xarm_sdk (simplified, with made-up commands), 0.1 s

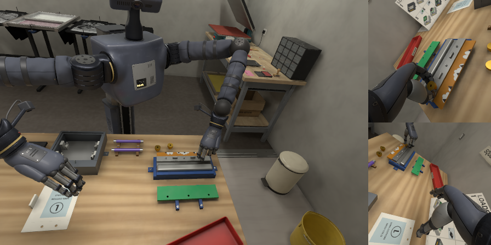R 330 -461 196, 0 0 -100, 80 60 0, 96, tips 15 -12 123, 21 106 124, 4 106 125, -13 107 122, -28 104 102. L 485 26 68, 0 0 -100, -33 95 0, 20, tips 15 -29 124, 24 -64 125, 6 -65 125, -10 -43 56, -22 -42 51. Base. Camera 733 -496 670, -46 64 -61, 74 66 13
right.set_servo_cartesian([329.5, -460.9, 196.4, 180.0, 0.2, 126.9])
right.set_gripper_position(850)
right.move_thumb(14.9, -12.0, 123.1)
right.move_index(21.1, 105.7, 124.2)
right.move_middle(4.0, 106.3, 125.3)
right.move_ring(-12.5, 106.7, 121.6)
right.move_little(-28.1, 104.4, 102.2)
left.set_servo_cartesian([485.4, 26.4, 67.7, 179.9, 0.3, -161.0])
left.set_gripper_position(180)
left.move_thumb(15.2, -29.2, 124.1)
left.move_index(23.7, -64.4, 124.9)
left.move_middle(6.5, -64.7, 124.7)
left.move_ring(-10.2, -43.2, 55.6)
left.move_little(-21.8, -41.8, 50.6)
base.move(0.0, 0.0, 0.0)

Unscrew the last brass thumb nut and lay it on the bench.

right.set_servo_cartesian([329.6, -461.0, 196.3, 180.0, 0.2, 126.9])
right.move_ring(-12.6, 106.7, 121.6)
left.set_servo_cartesian([485.4, 25.3, 67.4, 179.9, 0.3, -155.0])
left.set_gripper_position(46)
left.move_thumb(18.1, -42.2, 120.1)
left.move_index(22.7, -59.3, 123.9)
left.move_middle(6.3, -59.8, 123.1)
left.move_ring(-10.2, -43.7, 55.4)
left.move_little(-21.0, -40.9, 51.2)
